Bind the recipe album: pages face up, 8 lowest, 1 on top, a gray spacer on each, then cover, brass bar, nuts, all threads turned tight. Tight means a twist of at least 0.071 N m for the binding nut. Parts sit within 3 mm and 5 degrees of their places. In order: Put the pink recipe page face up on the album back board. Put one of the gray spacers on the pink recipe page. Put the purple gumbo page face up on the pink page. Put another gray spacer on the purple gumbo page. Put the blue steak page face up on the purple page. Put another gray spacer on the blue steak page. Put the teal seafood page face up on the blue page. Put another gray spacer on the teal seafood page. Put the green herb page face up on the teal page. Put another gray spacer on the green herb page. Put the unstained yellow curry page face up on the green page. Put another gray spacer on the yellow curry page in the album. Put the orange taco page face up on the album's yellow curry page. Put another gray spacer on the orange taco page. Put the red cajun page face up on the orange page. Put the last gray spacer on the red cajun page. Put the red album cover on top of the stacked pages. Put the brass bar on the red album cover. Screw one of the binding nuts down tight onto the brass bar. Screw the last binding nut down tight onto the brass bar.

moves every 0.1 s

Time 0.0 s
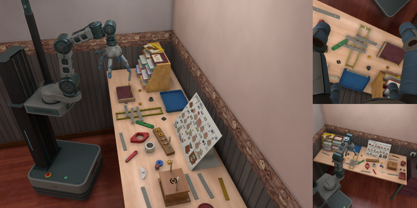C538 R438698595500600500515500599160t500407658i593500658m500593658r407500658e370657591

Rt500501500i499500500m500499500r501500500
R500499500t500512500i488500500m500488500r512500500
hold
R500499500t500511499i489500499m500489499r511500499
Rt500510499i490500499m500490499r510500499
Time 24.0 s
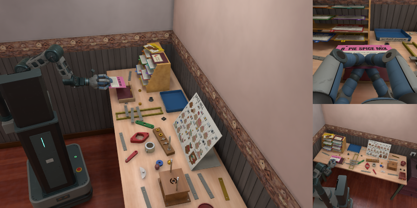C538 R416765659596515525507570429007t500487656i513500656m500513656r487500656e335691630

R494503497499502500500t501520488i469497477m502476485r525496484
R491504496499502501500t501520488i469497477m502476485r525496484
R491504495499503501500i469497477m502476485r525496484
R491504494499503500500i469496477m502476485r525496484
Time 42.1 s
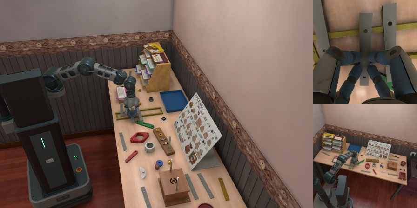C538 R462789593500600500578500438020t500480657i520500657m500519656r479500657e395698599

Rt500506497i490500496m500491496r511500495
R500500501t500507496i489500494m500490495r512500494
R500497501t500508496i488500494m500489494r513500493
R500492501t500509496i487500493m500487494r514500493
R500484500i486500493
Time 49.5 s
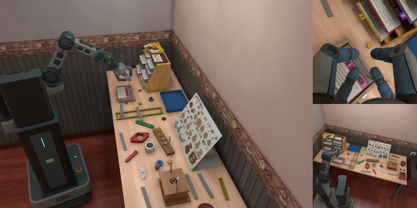C538 R448757666545580540548517414038t500472657i528500658m500529657r471500657e362667625

R482500508512512493500
R482500509512512492500
R483500509512512492500
R483499509512512493500
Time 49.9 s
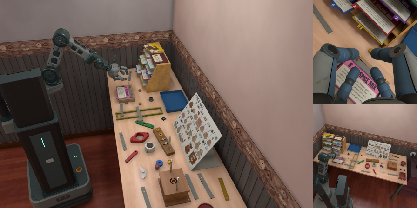C538 R441757670561566544534528410038t500472657i528500658m500529657r471500657e353663628

R486499510512512493500
R491500511512512492500
R498501513512512492500
R506501515512512492500
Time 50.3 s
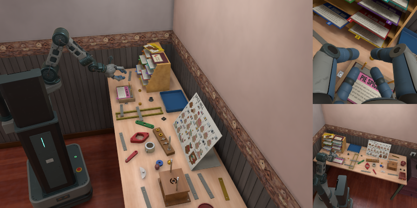C538 R439757675575551542522541412038t500472657i528500658m500529657r471500657e351664633

R514501516512512492500
R520501518512512493500
R524501519512512493500
R526501520512512492500
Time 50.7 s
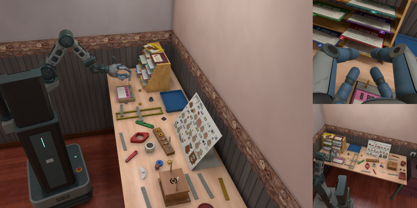C538 R448757682586536536512555417038t500472657i528500658m500529657r471500657e355671644

R526502520511512492500
R525502520511512492500
R522501517510511493500
R518500514508509495500
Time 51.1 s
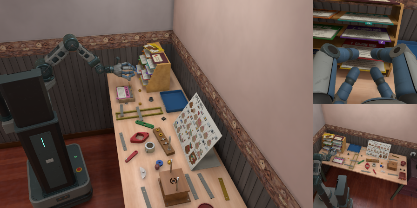C538 R458758690594522527506566425038t500472657i528500658m500529657r471500657e356684657

R514499509506507496500
R510500506504505497500
R505500503502503498500
hold
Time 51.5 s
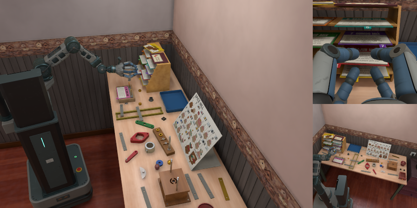C538 R461758692596517522504569428038t500472657i528500658m500529657r471500657e356691663

hold
hold
hold
R508500502500500501500
R518500504500500502500
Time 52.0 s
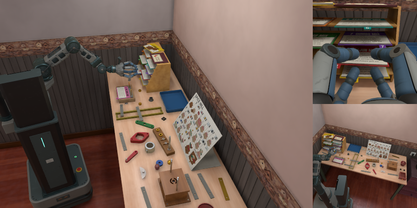C538 R462757692596517522504569428038t500472657i528500658m500529657r471500657e356691663

R529500506499500504500
R535500508499500504500
R535500509499500503500
R531502508499500503500
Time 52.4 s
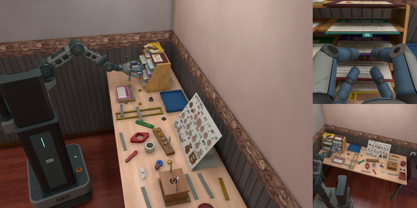C538 R476758695595522521500569427038t500472657i528500658m500529657r471500657e363696662

R524502506
R518503504
R512503503
R508502503
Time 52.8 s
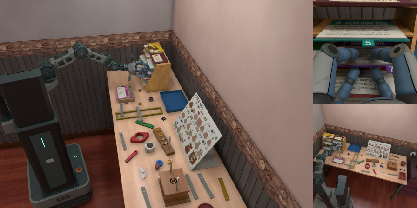C538 R484759697595524521499568427038t500472657i528500658m500529657r471500657e368702661

R504500501
R502500500
hold
Rt500504500i495500500m500496500r504500500
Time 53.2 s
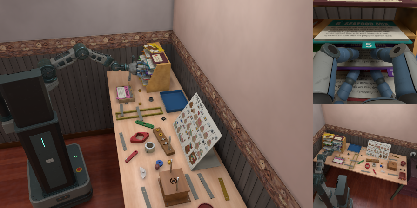C538 R486759697595524521499568427038t500472657i528500658m500529657r471500657e369703661

R499500500
Rt500505500i495500500m500496500
Rt500505500i495500500m500496500r504500500
Rt500505500i495500500m500496500r504500500
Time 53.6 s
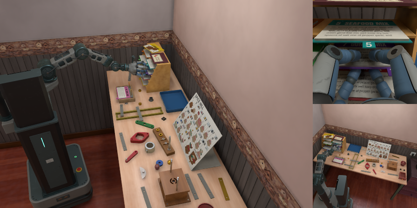C538 R486759697595524521499568427028t500477657i523500658m500524657r475500657e369703661

Rt500505500i495500500m500496500
Rt500505500i495500500m500496500r504500500
Rt500499500i494500500m500496500r504500500
Ri499500500m500496501
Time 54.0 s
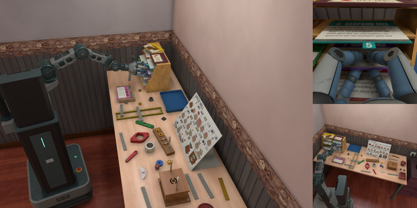C538 R486759697595524521499568427020t500481658i518500658m500520657r480500657e369702661

Rm500496500r504500500
Rm500495500r504500500
Ri500500499m500494500r504500501
Rr504500500
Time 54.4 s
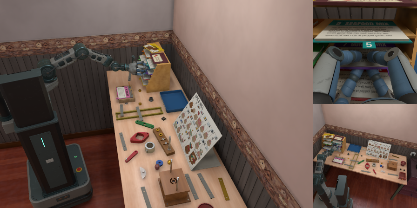C538 R485759697595524521499568427017t500479658i519500658m500515658r484500657e369702661

Rm500494500r505500500
Rm500493499r505500500
Rm500493499r505500500
Rt500501500i497500499m500496498r502500499
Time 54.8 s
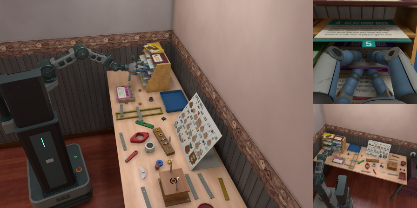C538 R485759697595524521499568427015t500479658i520500658m500513659r487500658e369702661

Rt500512494i481500490m500480488r517500489
Rt500522487i466500478m500466474r532500476
Rt500528481i458500467m500457463r540500465
Rt500525484m500459464
